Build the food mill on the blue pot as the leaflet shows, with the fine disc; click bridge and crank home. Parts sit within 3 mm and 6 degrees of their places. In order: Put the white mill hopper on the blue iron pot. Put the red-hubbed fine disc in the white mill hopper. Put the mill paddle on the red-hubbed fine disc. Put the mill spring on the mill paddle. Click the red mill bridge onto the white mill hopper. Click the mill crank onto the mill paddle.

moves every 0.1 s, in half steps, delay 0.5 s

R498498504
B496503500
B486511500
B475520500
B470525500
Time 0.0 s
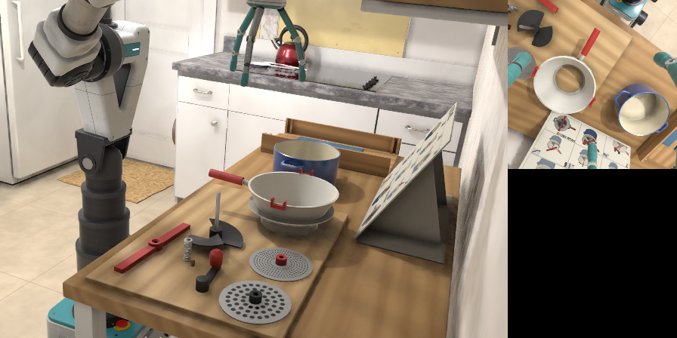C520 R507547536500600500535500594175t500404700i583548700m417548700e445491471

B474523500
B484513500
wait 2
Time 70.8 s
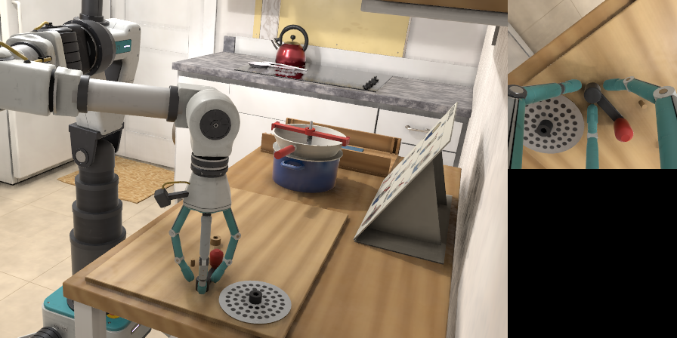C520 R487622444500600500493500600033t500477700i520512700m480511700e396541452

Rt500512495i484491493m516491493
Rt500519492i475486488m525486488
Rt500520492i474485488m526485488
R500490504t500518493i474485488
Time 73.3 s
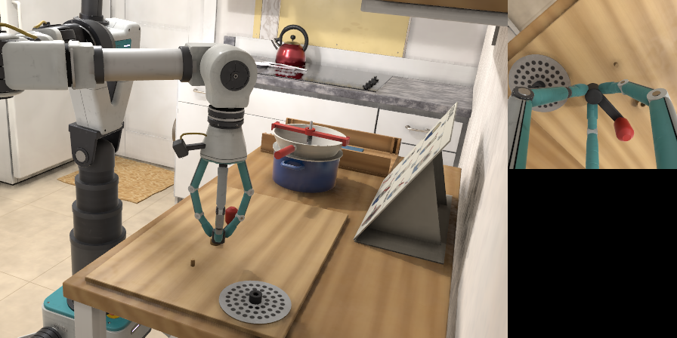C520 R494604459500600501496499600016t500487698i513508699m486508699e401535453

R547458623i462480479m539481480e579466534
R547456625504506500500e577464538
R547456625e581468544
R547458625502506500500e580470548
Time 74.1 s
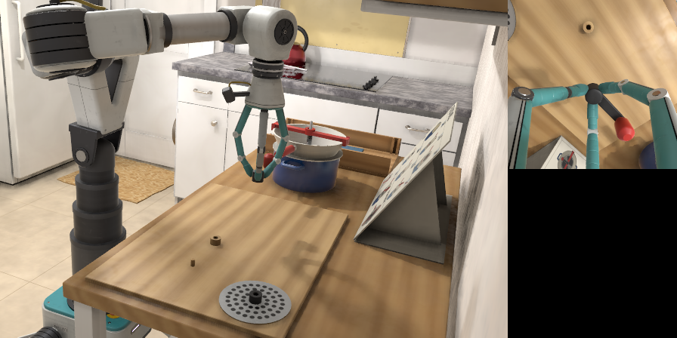C520 R511590501500600502502498600016t500488698i513508699m486508699e427524462

R550474629e576478575
R550474629504506500500e576482581
R550474629t500524491i461481480e570482585
R547476627504506500500e569484591
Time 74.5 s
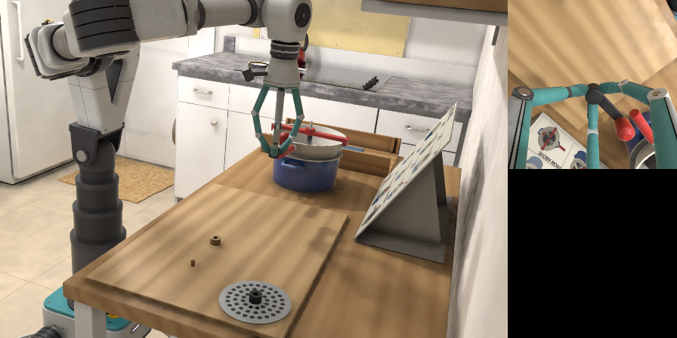C520 R519584522500600503505497600016t500488698i513508699m486508699e442518471

R549480627
R550484629502506498500
R550488629
R547494627502504498500e556500610
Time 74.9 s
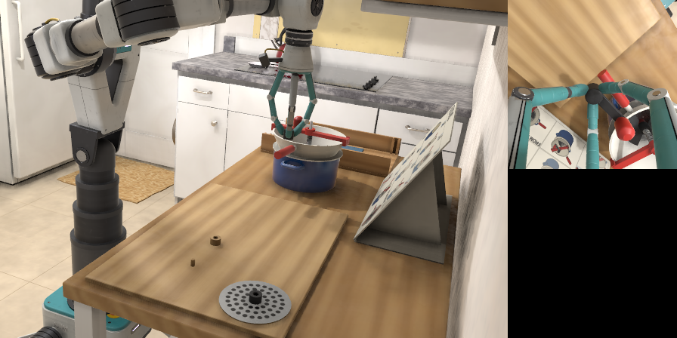C520 R528579544501600504508496600016t500488698i513508699m486508699e456514485

R545502617502504498500e548504605
R533514590502504498500e534508578
R520522557t500523491m539482480
R508520527
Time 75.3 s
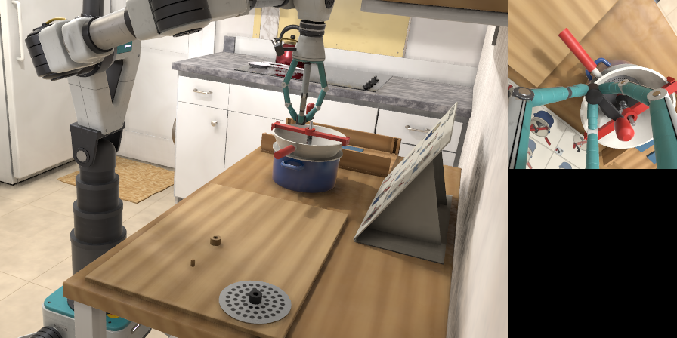C520 R537576565500600505511495599016t500488698i513509699m486508699e467511502

hold
hold
hold
R498502500
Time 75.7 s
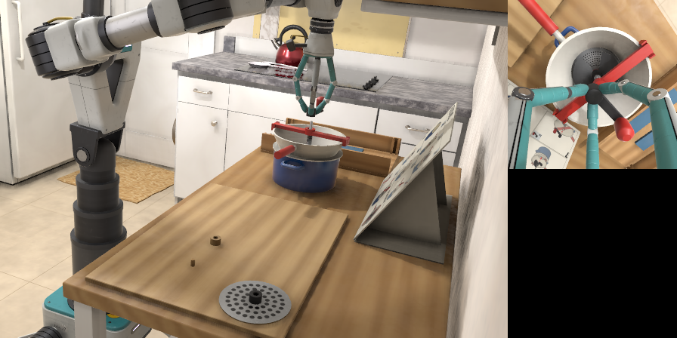C520 R545576585501600506513494599016t500488698i513509699m486508699e476511520

R498508500502502500500
R498512500
R498512502
R498516502i461481479m540482480
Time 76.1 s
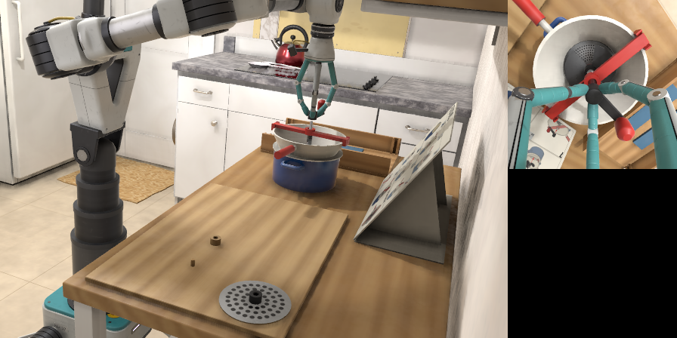C520 R546579589502600506514494599016t500488698i513509699m486509699e477513522

R498518504
R498522502
R498520502
R498520502
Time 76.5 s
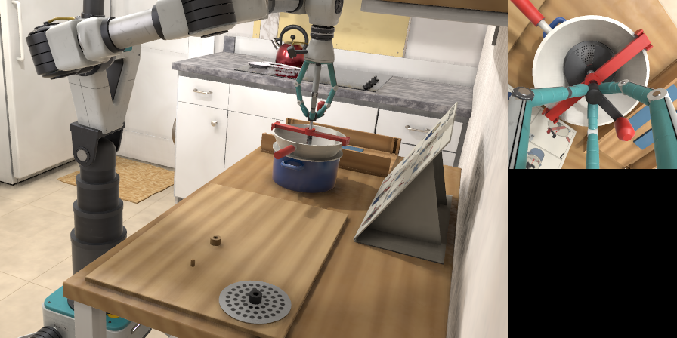C520 R546580588502600507514493599016t500488698i513509699m486509699e477514521

R498520502t500522492i460482479
R498526502500500500500
R500530502
R500530502t500525489i464478481m536478481
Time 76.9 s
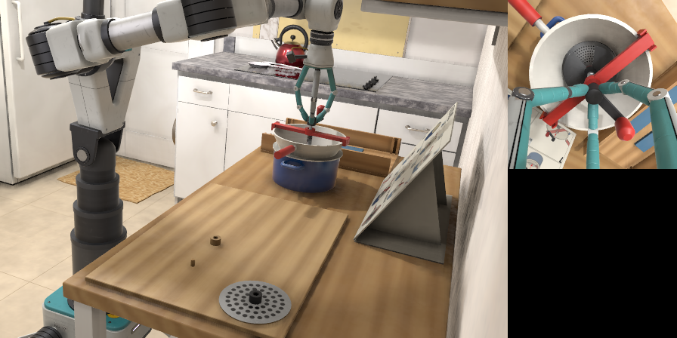C520 R546584588502600507514493599016t500488698i513509699m486509699e477515520

R500528502
R500518502
R498508502
R498498502e498494502
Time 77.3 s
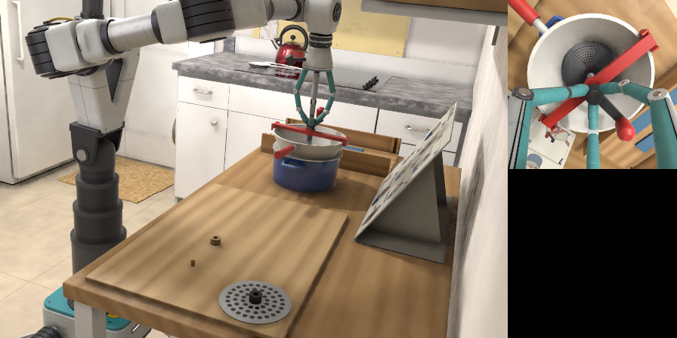C520 R546585588503600508514492599016t500488697i513509699m486509699e478516520

R496492502e498488504
R496490502
hold
hold
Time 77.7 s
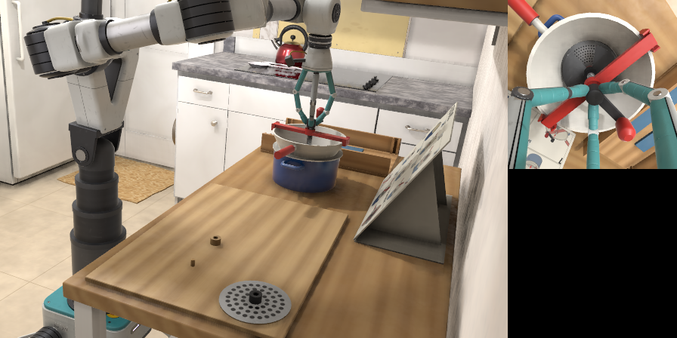C520 R546585588503600508514492599016t500489697i513509699m487509698e478517520

R498494502
hold
hold
R498496502500500498500
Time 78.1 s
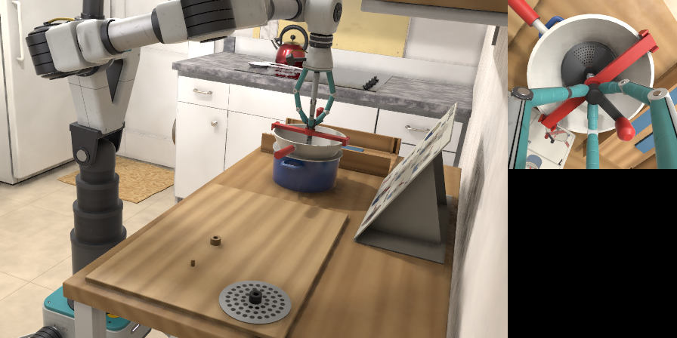C520 R546585588502600508514492599016t500488697i513508699m486508698e477516520

R496498502502500498500t500519493i472483487m528484487
Rt500507498i490494497m510494497
Rt500499500i501500500m499500500
Rt500499500i501501500m499500500
Rt500499500i501501500m499501500
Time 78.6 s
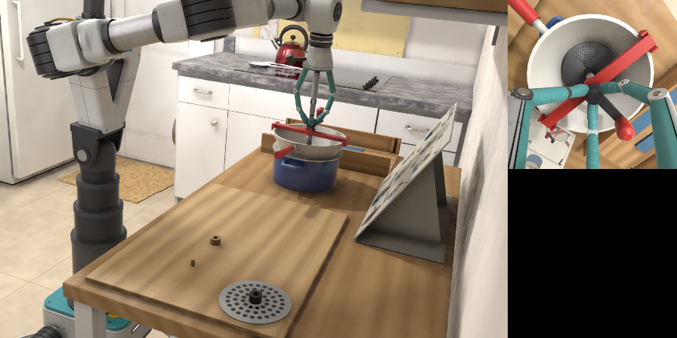C520 R546585588502600507514492599016t500488697i513508699m486508699e477515520

Rt500499499i501501499m499501499
Rt500497499i502501499m498501499
hold
Rt500499500
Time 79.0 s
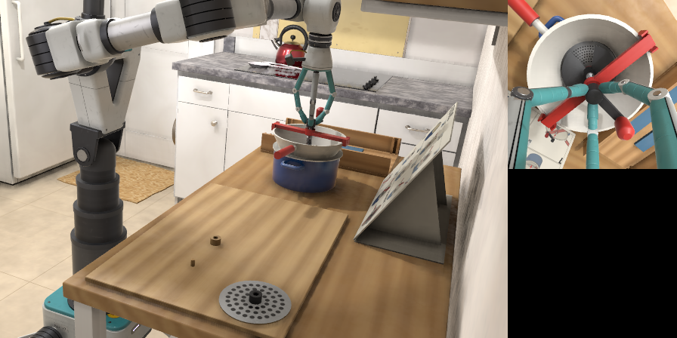C520 R546584588503600508514491599020t500486698i515509699m485509699e477515519

Rt500499501i502501500
R498496502t500497502i502500501m499500501
R498484502t500495502i502500501
R498466504t500493502i504502501m496502501
R490440507498500500500t500489501i508504500m492505500
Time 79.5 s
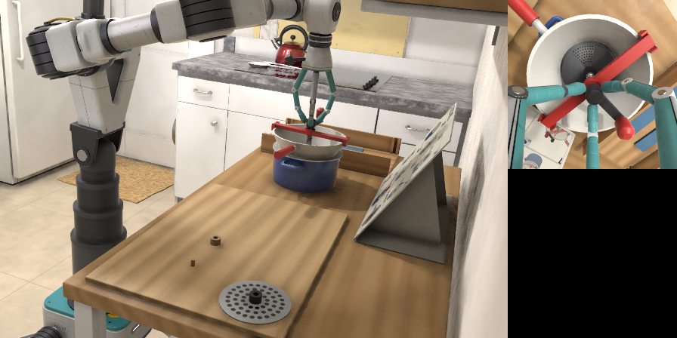C520 R546584588503600508514491599026t500483697i517511699m482511698e477515519

R479422512496500500500t500485500i512507500m487507500
R459412519494500502500t500483500i515508500m485509500e483448517
R442412524492500503500t500482500i516509500m484509500
R432418529490500503500t500485500i514508500m486508500
R434428529490500503500
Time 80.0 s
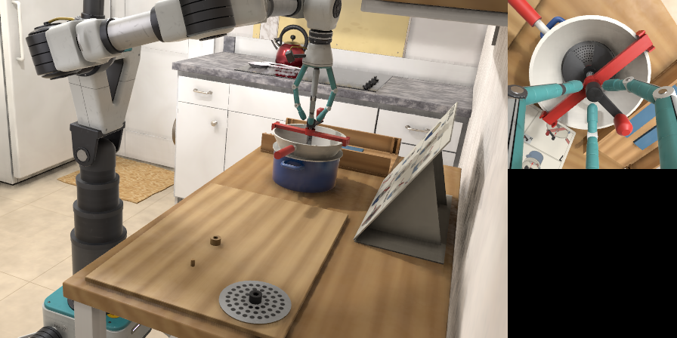C520 R546581588503600508514491599034t500477699i521512700m480512699e477515519

R448444524492500505500m496502500
R463460519494500504500
R477476512
hold
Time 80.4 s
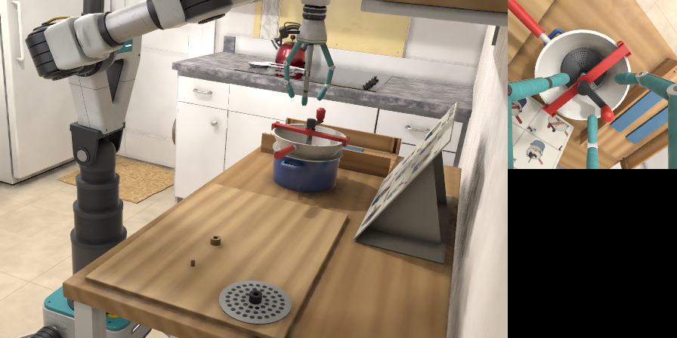C520 R539567591502600505514495599076t500455699i538522700m462522699e474506521

hold
hold
hold
hold
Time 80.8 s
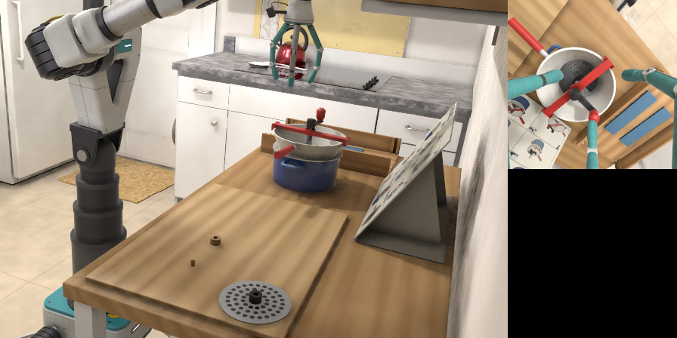C520 R530558594500600501515499599090t500449699i544526700m456525699e471499524

hold
R498500502
hold
hold
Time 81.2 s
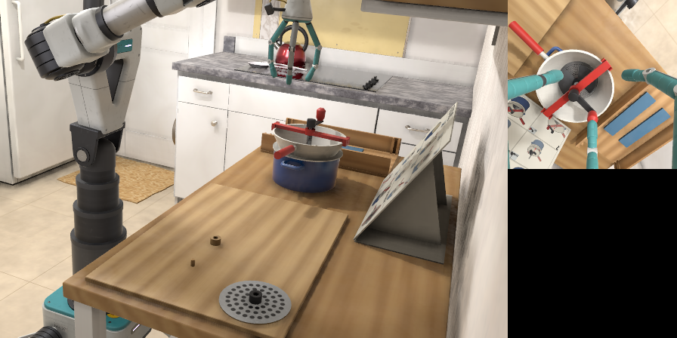C520 R529557594500600500515500599090t500449699i544526700m456525699e471499525

hold
hold
hold
hold
